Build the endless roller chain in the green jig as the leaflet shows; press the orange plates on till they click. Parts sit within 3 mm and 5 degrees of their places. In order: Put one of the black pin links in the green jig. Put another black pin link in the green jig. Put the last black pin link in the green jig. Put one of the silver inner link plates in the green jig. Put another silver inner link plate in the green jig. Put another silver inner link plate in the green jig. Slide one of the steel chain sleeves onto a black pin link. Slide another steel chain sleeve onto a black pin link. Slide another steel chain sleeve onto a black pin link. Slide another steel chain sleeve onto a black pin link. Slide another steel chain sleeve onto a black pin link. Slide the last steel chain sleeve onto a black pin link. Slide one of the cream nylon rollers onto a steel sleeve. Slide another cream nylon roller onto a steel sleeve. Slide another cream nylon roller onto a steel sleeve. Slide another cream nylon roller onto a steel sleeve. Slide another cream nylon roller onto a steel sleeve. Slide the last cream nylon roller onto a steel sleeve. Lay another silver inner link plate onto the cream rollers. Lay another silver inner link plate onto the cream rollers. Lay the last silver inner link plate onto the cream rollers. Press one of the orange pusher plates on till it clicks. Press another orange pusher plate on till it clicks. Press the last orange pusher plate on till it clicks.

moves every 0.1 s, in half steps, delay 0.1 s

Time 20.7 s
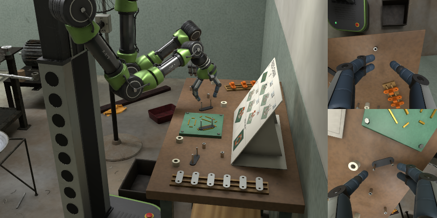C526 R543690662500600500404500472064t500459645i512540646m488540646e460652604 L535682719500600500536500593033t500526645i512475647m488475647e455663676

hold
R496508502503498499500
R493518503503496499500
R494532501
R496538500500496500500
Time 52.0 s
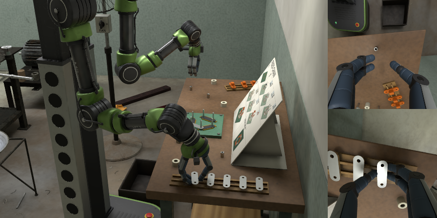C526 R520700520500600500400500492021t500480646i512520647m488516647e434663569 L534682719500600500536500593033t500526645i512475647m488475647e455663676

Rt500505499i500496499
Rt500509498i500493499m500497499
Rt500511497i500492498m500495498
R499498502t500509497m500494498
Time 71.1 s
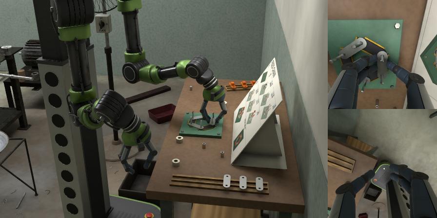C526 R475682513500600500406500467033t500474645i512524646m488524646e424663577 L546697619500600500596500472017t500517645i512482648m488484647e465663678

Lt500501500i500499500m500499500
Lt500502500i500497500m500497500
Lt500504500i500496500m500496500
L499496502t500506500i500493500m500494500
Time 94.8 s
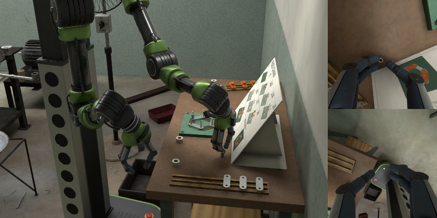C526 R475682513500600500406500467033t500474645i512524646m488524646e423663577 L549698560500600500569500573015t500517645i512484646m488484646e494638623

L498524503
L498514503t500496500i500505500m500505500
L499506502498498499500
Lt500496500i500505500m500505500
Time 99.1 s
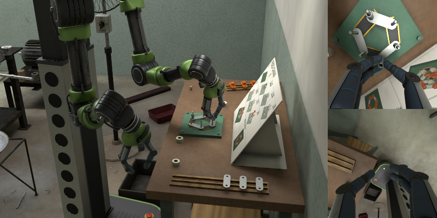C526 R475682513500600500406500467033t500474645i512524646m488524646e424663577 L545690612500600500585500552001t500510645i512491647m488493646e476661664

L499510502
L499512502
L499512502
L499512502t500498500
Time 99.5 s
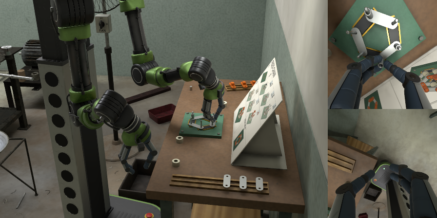C526 R475682513500600500406500467033t500474645i512524646m488524646e424663577 L546692612500600500585500552001t500510645i512492647m488492646e476661665

L499512502i500504498
L499512502m500501500
L499512502m500499500
L499512502
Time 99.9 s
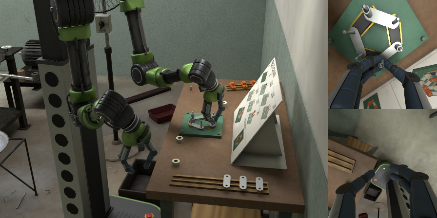C526 R475682513500600500406500467033t500474645i512524646m488524646e424663577 L546695612500600500585500552001t500511646i512492646m488492647e475662665

hold
hold
Lt500497499m500501500
hold
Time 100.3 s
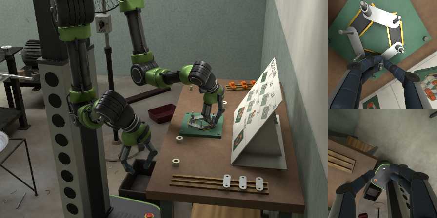C526 R475682513500600500406500467033t500474645i512524646m488524646e424663577 L546696612500600500585500552002t500511646i512492646m488492646e475662665

hold
Lt500499499i500502499
L499496502t500501500i500501500m500499500
Lt500502500i500499500m500498500
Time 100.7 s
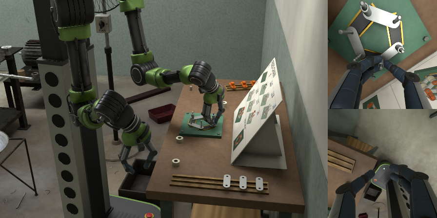C526 R475682513500600500406500467033t500474645i512524646m488524646e424663577 L546696612500600500585500552002t500511646i512491646m488492647e475662665

Lt500503500i500497500m500496500
Lt500504500i500496500m500495500
Lt500504500i500494500m500494500
Li500495500m500495500
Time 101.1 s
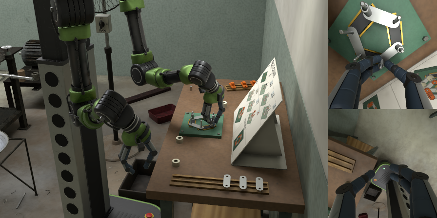C526 R475682513500600500406500467033t500474645i512524646m488524646e424663577 L546696612500600500585500552008t500514646i512489647m488489647e475662665

Li500497500m500497500
L498488503
L498476503
L500456504
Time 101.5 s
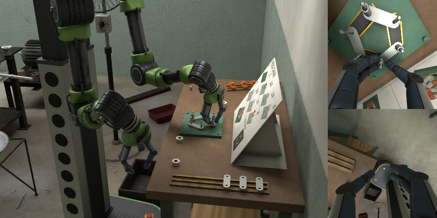C526 R475682513500600500406500467033t500474645i512524646m488524646e424663577 L546695612500600500585500552015t500517646i512485647m488484647e475662665

L505444510
L519446533500502500500
L537456558
L553474585500504500500
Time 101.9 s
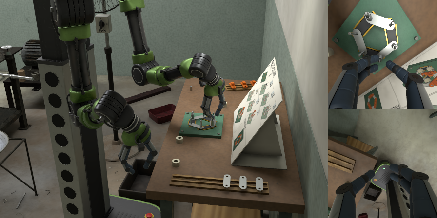C526 R475682513500600500406500467033t500474645i512524646m488524646e424663577 L547686615500600500586500552015t500517646i512485647m488484647e477661665

L564488601500504500500
L567496611500506500500
L570500615500506500500
L570500615500506500500
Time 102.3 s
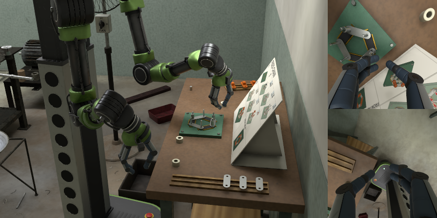C526 R475682513500600500406500467033t500474645i512524646m488524646e424663577 L558684631500600500587500549015t500517646i512485647m488484647e478662669

L571500613501506498500
L573498610501506498500
L577498607501508498500
L580498602
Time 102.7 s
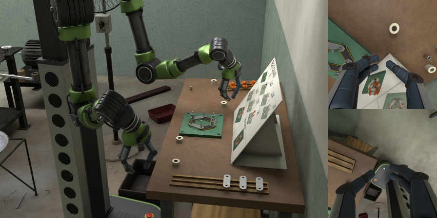C526 R475682513500600500406500467033t500474645i512524646m488524646e424663577 L569684648499600500589501546015t500517646i512485647m488484647e481661672

L584498595501506498500
L583498578501506498500
L580498557
L581502529499504497500
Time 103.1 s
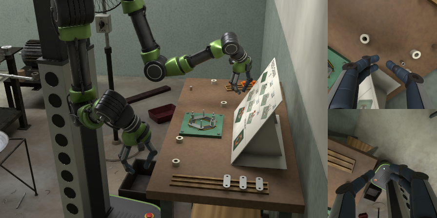C526 R475682513500600500406500467033t500474645i512524646m488524646e424663577 L585684666499600500591501542015t500517646i512485647m488484647e492659674

L583506507499504497500
L576516489
L562524480
L539528480500502500500
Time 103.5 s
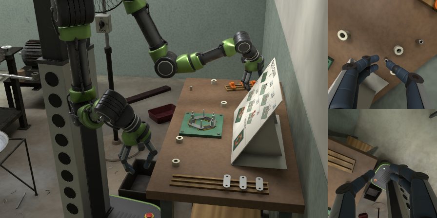C526 R475682513500600500406500467033t500474645i512524646m488524646e424663577 L599686667500600499591501540015t500517646i512485647m488484647e502655673

L521522485
L507514493
hold
hold
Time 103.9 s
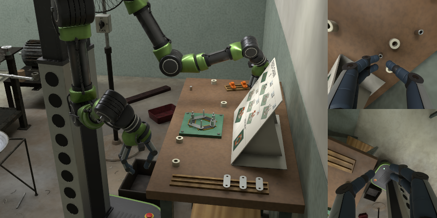C526 R475682513500600500406500467033t500474645i512524646m488524646e423663577 L604690665499600500592501540015t500517646i512485647m488484647e505653672

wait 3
L498498499
hold
hold
L496506500
L496516500
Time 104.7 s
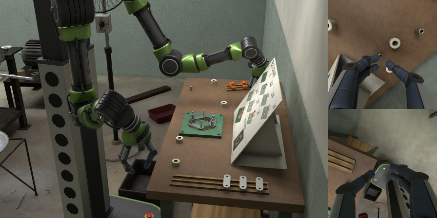C526 R475682513500600500406500467033t500474645i512524646m488524646e424663577 L604690664500600500592500540015t500517646i512485647m488484647e504654672

L493532500501502498500
L492542502
L492548502
L493544503
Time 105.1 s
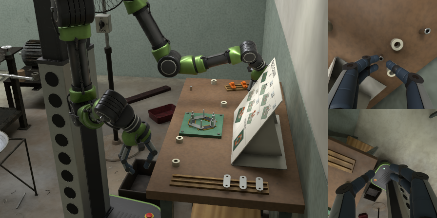C526 R475682513500600500406500467033t500474645i512524646m488524646e424663577 L603697664500600500592500539015t500517646i512485647m488484647e502655672

L499532502
L499520502t500495500i500504500m500504500
Li500505500m500505500
L497502501t500494500i500505500m500505500
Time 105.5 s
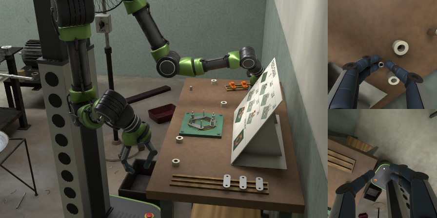C526 R475682513500600500406500467033t500474645i512524646m488524646e424663577 L603701665500600500592500539009t500513646i512487647m488487647e501655673

L497500501t500494500i500505500m500505500
L497500501500498500500t500494500i500505500m500505500
Lt500500499i500501500m500505500
Lt500498499i500502499m500503500
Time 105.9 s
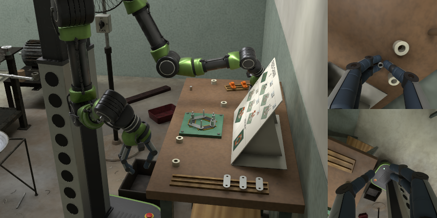C526 R475682513500600500406500467033t500474645i512524646m488524646e424663577 L602701665500600500592500540002t500510646i512490648m488491647e501655673

Lt500494498i500505498m500502499
Lt500492497
Lm500502498
L499496502t500495498
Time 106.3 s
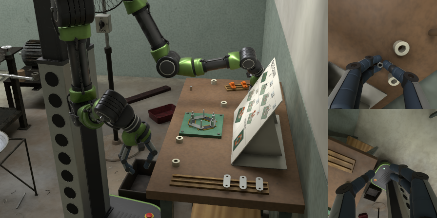C526 R475682513500600500406500467033t500474645i512524646m488524646e424663577 L602702665500600500592500540000t500508645i512490647m488492647e501655673

L499486502
L499472502
L498444503
L494422506
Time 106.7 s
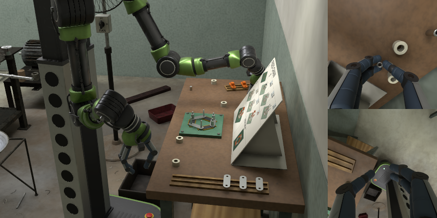C526 R475682513500600500406500467033t500474645i512524646m488524646e424663577 L602698665500600500592500540000t500508645i512489647m488492646e502655673

L486416510
L473426516
L445450520
L416470518
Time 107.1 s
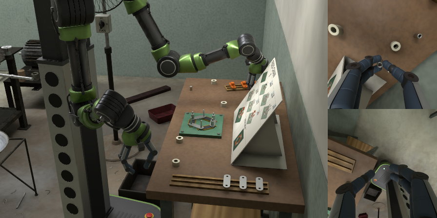C526 R475682513500600500406500467033t500474645i512524646m488524646e424663577 L600686667501600500592499540000t500508645i512489647m488492646e502655673

L393488501
L385494480
L383498453
L385498435
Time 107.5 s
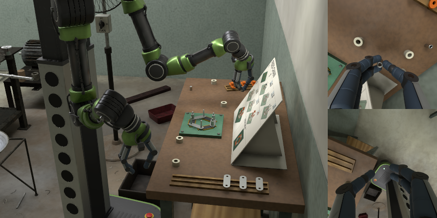C526 R475682513500600500406500467033t500474645i512524646m488524646e424663577 L580683665501600500592499540000t500508645i512489647m488492646e485661675

L385500423
L388500418i500506498m500501500
L391500415
L393500411
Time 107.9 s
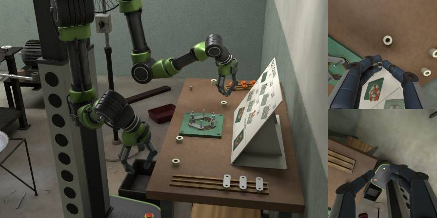C526 R475682513500600500406500467033t500474645i512524646m488524646e424663577 L561683651501600500592499540000t500508645i512489647m488492646e472663675

L396500413
L403500418
L416504431
L432510443
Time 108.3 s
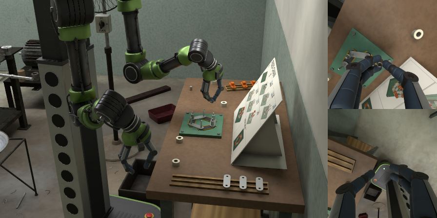C526 R475682513500600500406500467033t500474645i512524646m488524646e424663577 L544683637501600500592499540000t500508645i512489647m488492646e465663678

L456516465
L477518481
L492514495
Lt500496499i500507497
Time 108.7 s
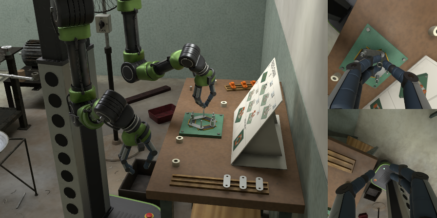C526 R475682513500600500406500467033t500474645i512524646m488524646e424663577 L538686632501600500592499540000t500508645i512489647m488492646e463663679

L499502502
hold
hold
hold
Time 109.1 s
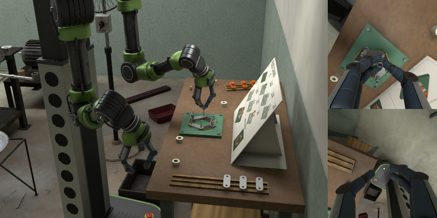C526 R475682513500600500406500467033t500474645i512524646m488524646e424663577 L538687632500600500592500540000t500508646i512490647m488492646e463663679

hold
L501498503
L502500504
hold
L502504501
L500506500
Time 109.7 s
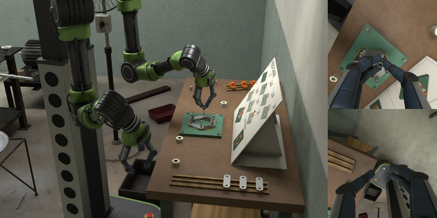C526 R475682513500600500406500467033t500474645i512524646m488524646e424663577 L539687632500600500592500540000t500508646i512490647m488492646e463663679

L499510502
L499510502
L499512502
L499498502
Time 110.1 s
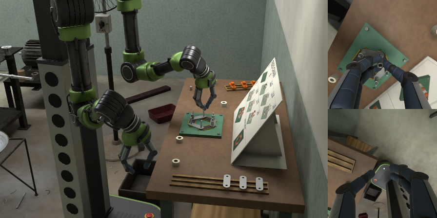C526 R475682513500600500406500467033t500474645i512524646m488524646e424663577 L539688632500600500592500540000t500508646i512490647m488492646e463663679

hold
hold
hold
hold
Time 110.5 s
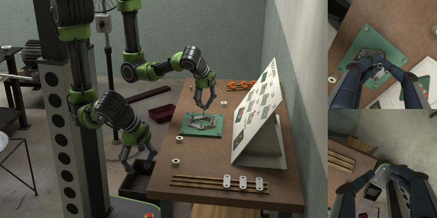C526 R475682513500600500406500467033t500474645i512524646m488524646e424664577 L539688632500600500592500540000t500508646i512490647m488492646e463664679

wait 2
L497502501
L497504501
L497508501
L497510501
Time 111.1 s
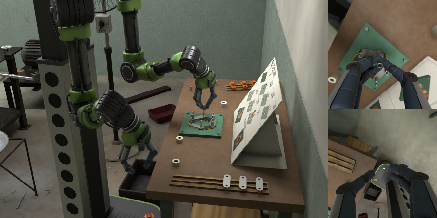C526 R475682513500600500406500467033t500474645i512524646m488524646e424663577 L539688632500600500592500540000t500508646i512490647m488492646e463663679

L497512501
L499512502
L499510502
L499512502
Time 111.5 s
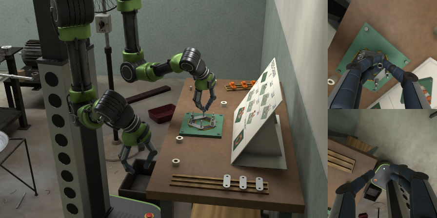C526 R475682513500600500406500467033t500474645i512524646m488524646e424663577 L539691632500600500592500540000t500508646i512490647m488492646e462663680

L499512502
L499512502
L499512502
L497512501
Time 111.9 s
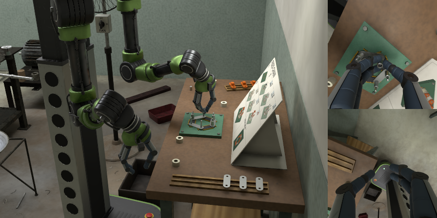C526 R475682513500600500406500467033t500474645i512524646m488524646e424663577 L539693632500600500592500540000t500508646i512490647m488492646e462663680

L497512501
L497512501
L499512502
L499510502
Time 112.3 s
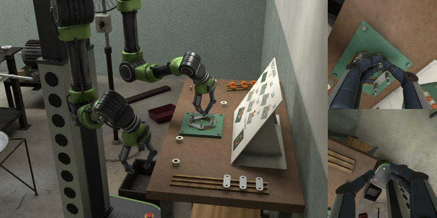C526 R475682513500600500406500467033t500474645i512524646m488524646e424663577 L539695632500600500592500540000t500508646i512490647m488492646e461663681

L499506502
hold
hold
Li500505498
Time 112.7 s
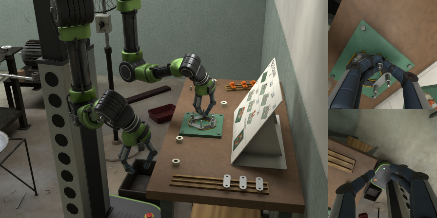C526 R475682513500600500406500467033t500474645i512524646m488524646e424663577 L539696632500600500592500540000t500508646i512490647m488492646e461663681

Lt500498499i500503499m500501500
Lt500501500i500499500m500499500
Lt500502500i500498500m500498500
Lt500503500i500497500m500497500
L500498500t500504500i500496500m500495500
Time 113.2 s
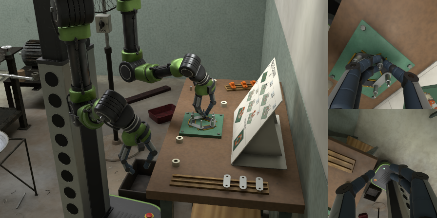C526 R475682513500600500406500467033t500474645i512524646m488524646e424663577 L539696632500600500592500540003t500510646i512488647m488491646e461663681

Lt500507500i500494500m500492500
Li500494499m500492500
L499496502i500497499m500496500
L496488502t500501499i500501500m500499500
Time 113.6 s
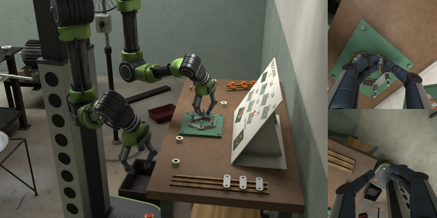C526 R475682513500600500406500467033t500474645i512524646m488524646e424663577 L539696632500600500592500540016t500517646i512483646m488484646e461663681

L498474503m500501500
L501456503
L509444508
L528448523
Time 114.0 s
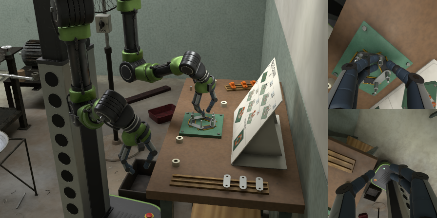C526 R475682513500600500406500467033t500474645i512524646m488524646e424663577 L539691632500600500592500540016t500517645i512484647m488484646e463663680

L553462540
L578480561
L595494574
L604504582500502500500
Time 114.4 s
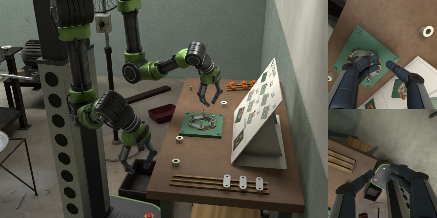C526 R475682513500600500406500467033t500474645i512524646m488524646e424663577 L549685639500600500592500540015t500517645i512484647m488484646e468663676

L606506583
L606508583
L606506583
L607508581
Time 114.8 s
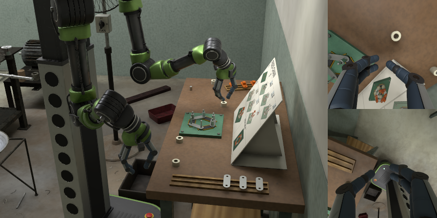C526 R475682513500600500406500467033t500474645i512524646m488524646e424663577 L567686653499600499592501539015t500517645i512484647m488484646e478662674

L607506581
L605506580
L604506582
L604506582
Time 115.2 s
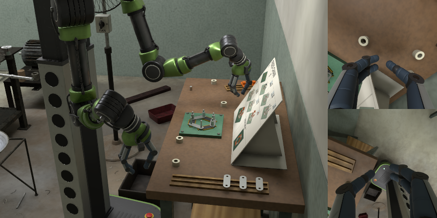C526 R475682513500600500406500467033t500474645i512524646m488524646e424663577 L586688667499600500592501539015t500517645i512484647m488484646e491659675

L604506582
L602506578
L597506575
L584504565
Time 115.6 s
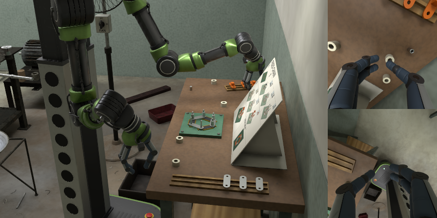C526 R475682513500600500406500467033t500474645i512524646m488524646e424663577 L604689681499600500592501539015t500517645i512484647m488484646e506653678

L569502553
L548502537
L530500524
L514498511
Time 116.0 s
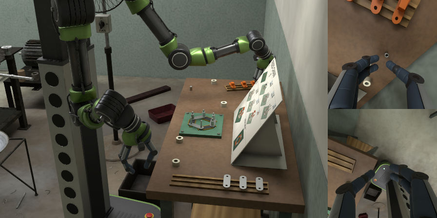C526 R475682513500600500406500467033t500474645i512524646m488524646e423663577 L616690690499600500592501539015t500517645i512484647m488484646e515648681

L504498505
hold
hold
hold
L497506501
